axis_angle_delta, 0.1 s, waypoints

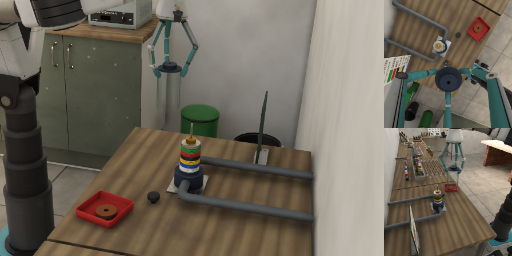R 517 -33 314, 0 1 -100, -100 2 0, 62, tips 0 -37 199, 33 20 199, -32 19 199. Base. Camera 918 -1272 739, -23 88 -41, 96 28 5

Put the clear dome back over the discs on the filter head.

position: 4.1 -2.2 1.5; rotation: -0.01 0.00 1.00 41.9; gripper: 4.7; thumb: 0.0 1.6 -0.3; index: -2.4 -1.2 -0.6; middle: 2.4 -1.4 -0.6
base: 0.0 0.0 0.0
